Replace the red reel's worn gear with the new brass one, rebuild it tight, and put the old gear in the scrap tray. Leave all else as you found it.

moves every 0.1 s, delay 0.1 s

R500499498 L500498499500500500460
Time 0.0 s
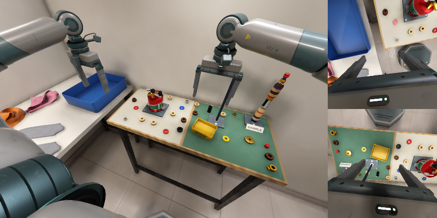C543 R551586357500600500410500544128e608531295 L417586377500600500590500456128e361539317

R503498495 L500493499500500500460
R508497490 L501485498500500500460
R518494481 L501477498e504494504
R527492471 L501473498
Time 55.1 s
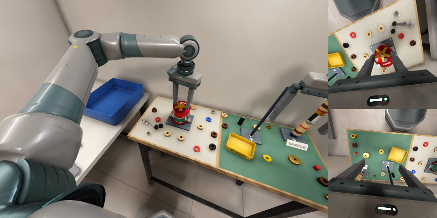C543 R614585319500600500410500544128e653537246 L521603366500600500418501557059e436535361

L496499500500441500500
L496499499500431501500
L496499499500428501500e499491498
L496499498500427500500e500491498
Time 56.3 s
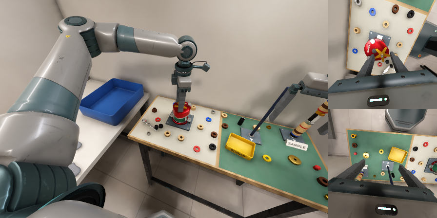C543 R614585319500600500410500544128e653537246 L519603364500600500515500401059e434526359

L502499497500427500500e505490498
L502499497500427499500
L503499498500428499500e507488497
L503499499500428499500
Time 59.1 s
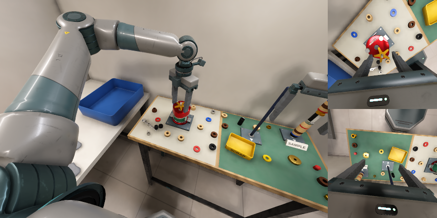C543 R614585319500600500410500544128e653537246 L519603364500600500550500413072e435523358

L499499503501573500500
L499499503501572500500e501511503
L501499502500573500500
L501499502500572500500e503510503
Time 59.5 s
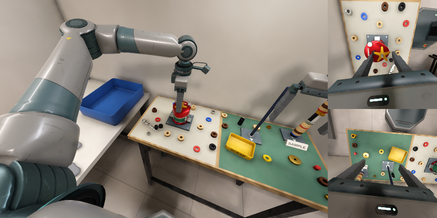C543 R614585319500600500410500544128e653537246 L519603365500600500469500405072e434527359

L502500502500572500500
L502499502500572500500
L503499501500573500500e504510503
L503499500500573500500
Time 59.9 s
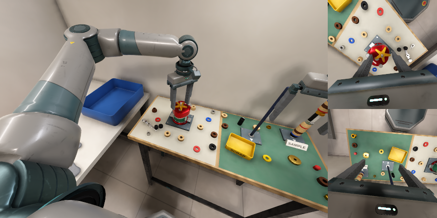C543 R614585319500600500410500544128e653537246 L519603366500600500408499460072e435531360

L503499499500573499500
L503500498500572499500e504509502
L502499498500556499500
L501499499501533500460
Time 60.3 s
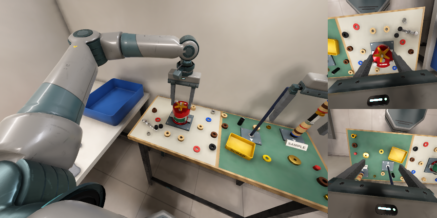C543 R614585319500600500410500544128e653537246 L521603366500600500409500541072e435534361

L500499499501513500460
L499499499500503500490
L499499499500500500490
L499499499500499500490
L498499500500483500500
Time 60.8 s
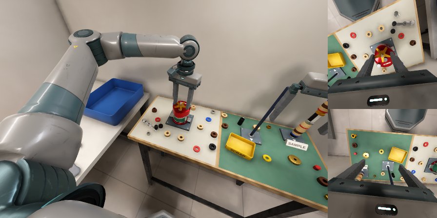C543 R614585319500600500410500544128e653537246 L521603366500600500419500558059e436534361

L497499500500460500500
L496499500500439500500e499495499
L495499500500430500500e499491498
L495499499500427500500e499490498
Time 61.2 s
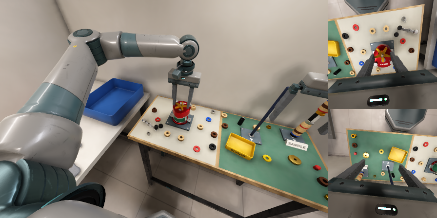C543 R614585319500600500410500544128e653537246 L521603366500600500403500526059e435534361

L495499498500426500500e499491498
L496499497500426500500e499492498
L496499496500426500500e500492498
L497499496500427500500e501491498
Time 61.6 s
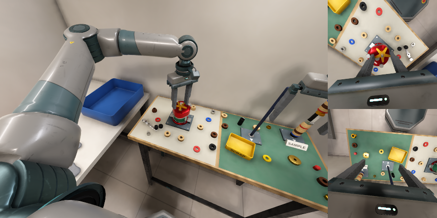C543 R614585319500600500410500544128e653537246 L519603366500600500417500445059e434530360

L498499495500427500500e502491498
L499499495500427500500e502488497
L500499495500426500500e503488497
L501499495500426500500e504488497
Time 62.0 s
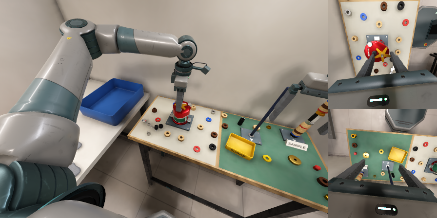C543 R614585319500600500410500544128e653537246 L519603365500600500486500401059e434527359

L501499496500426500500e505488497
L502498496500426500500
L503498497500427500500
L503497498500427500500e507488497
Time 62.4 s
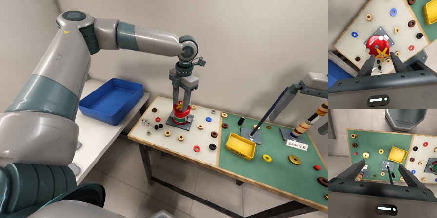C543 R614585319500600500410500544128e653537246 L519602363500600500566500425059e435522358

L504497499500426499500
L504496499501428500500e508484495
L503496500501445500500e507488496
L502496500501469500500
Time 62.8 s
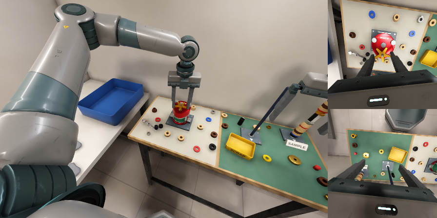C543 R614585319500600500410500544128e653537246 L520603363500600499600500500059e437518357

L500498500500488499500
hold
hold
L500490500
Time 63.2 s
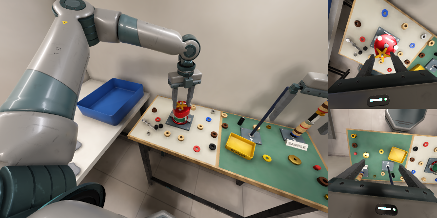C543 R614585319500600500410500544128e653537246 L520602363500600500596500527059e437515356

L500480500
L502469497501501500500
L505467493
L513478484500502500500
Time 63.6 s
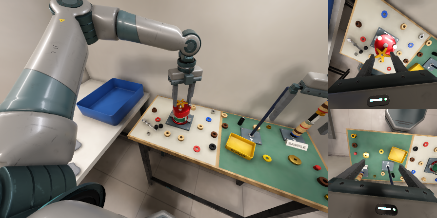C543 R614585319500600500410500544128e653537246 L521597363500600500596500527059e437513355

L521495475500503500500e524493499
L529513466e535498501
L534525461500503500500e542502502
L536533459500503500500
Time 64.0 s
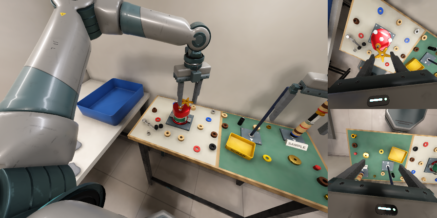C543 R614585319500600500410500544128e653537246 L527593356500600500597500525059e443510354

L534540461500504500500
L528548468500504499500
L521556475499504499500
L512561484499504499500e529534508
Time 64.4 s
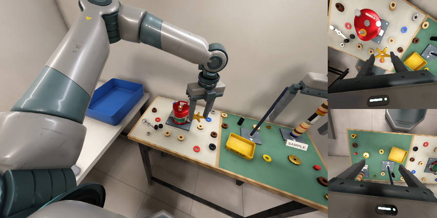C543 R614585319500600500410500544128e652537246 L538606344499600501598501521059e458514355

L506561491
L501554496500502499500
L500544499
L499531500
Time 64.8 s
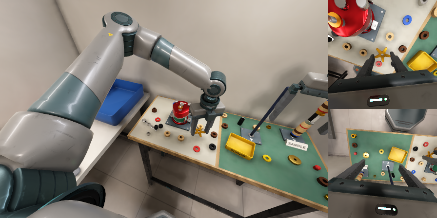C543 R614585319500600500410500544128e652537246 L542626340500600499599501517059e466525358

L499520500
L499510499
hold
hold
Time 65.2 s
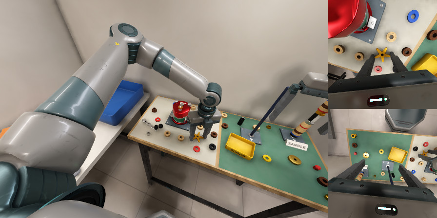C543 R614585319500600500410500544128e653537246 L542635340500600500599500517059e468530359

hold
L499500500500501500513
hold
hold
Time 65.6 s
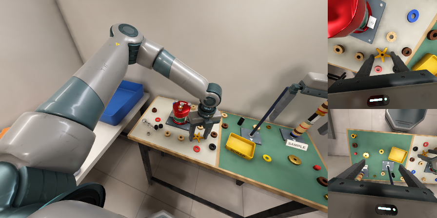C543 R614585319500600500410500544128e653537246 L542635340500600500599500516072e468530359

hold
L499495499
L499486499
L497471502
L493455506e487474495
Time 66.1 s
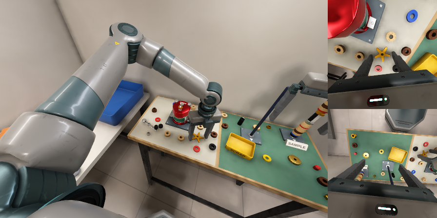C543 R614585319500600500410500544128e652537246 L542633339500600500599500516072e468530359

L487447513500500500462
L480445521
L474448528
L469452533
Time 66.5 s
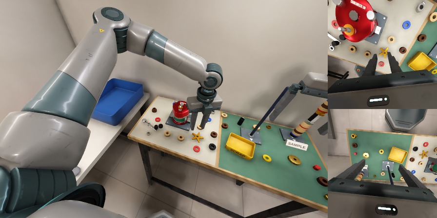C543 R614585319500600500410500544128e652537246 L538616345500600500599500516034e460521358

L467454535
L467454535e461484494
L469458533
L473463529
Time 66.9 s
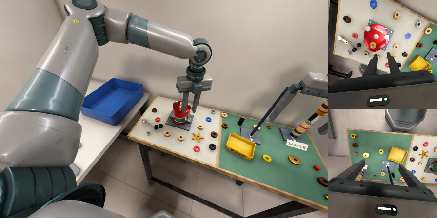C543 R614585319500600500410500544128e653537246 L527601356501600499599500516034e446515356

L479477522
L485492515
L491510509
L495525504
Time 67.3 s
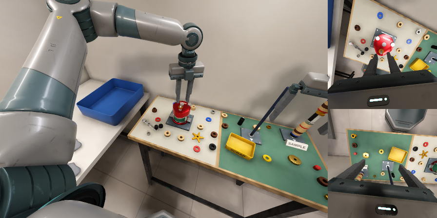C543 R614585319500600500410500544128e653537246 L521594364500600499599500516034e437512355

L498530501
L499528499
L499519499e505507503
Le504504502
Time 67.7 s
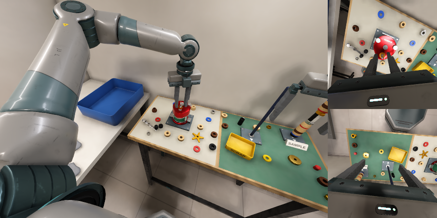C543 R614585319500600500410500544128e653537246 L520603364500600499599500516034e437517356

hold
hold
hold
L500499499500499500466
hold
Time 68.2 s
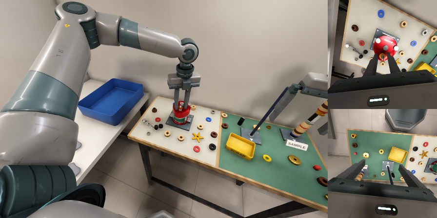C543 R614585319500600500410500544128e653537246 L520605364500600500599500516034e437518357

hold
hold
L499498499
L499490499
L499480499501501500500
